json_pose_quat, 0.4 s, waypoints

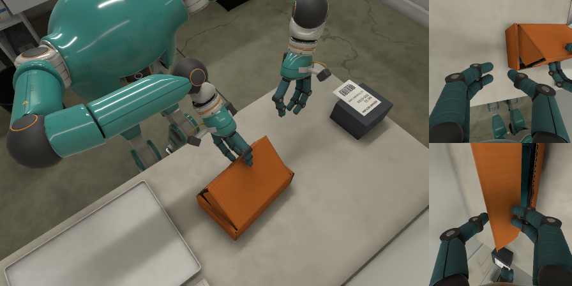R 569 12 144, 55 11 -83, -83 0 -55, 36, tips 0 -28 145, 12 26 146, -12 25 146. L 551 190 159, 25 -34 -91, -9 -94 33, 24, tips 0 21 145, 12 -20 147, -12 -20 147. Base. Camera 814 -232 794, -42 29 -86, 64 77 -5
{"right": {"position": [0.569, 0.012, 0.144], "rotation": [0.242, -0.688, 0.664, -0.165], "gripper": 0.036, "thumb": [0.000, -0.028, 0.145], "index": [0.012, 0.026, 0.146], "middle": [-0.012, 0.025, 0.146]}, "left": {"position": [0.551, 0.190, 0.159], "rotation": [0.172, 0.976, -0.023, 0.130], "gripper": 0.024, "thumb": [0.000, 0.021, 0.145], "index": [0.012, -0.020, 0.147], "middle": [-0.012, -0.020, 0.147]}, "base": [0.000, 0.000, 0.000]}

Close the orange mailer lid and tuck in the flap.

{"right": {"position": [0.563, 0.013, 0.137], "rotation": [0.263, -0.682, 0.655, -0.189], "gripper": 0.021, "thumb": [0.000, -0.022, 0.143], "index": [0.012, 0.023, 0.145], "middle": [-0.012, 0.022, 0.145]}, "left": {"middle": [-0.012, -0.021, 0.147]}}
